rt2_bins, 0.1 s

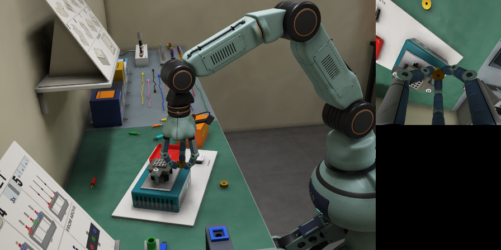R 502 111 948, 1 0 -100, 23 97 0, 20, tips 0 -18 146, 16 9 146, -15 9 146. Base. Camera 558 987 1469, -8 -90 -42, -99 11 -4

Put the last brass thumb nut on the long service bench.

0 119 129 120 128 129 90 246 128 128 128 128 128 128 128 128 128 128 128 128
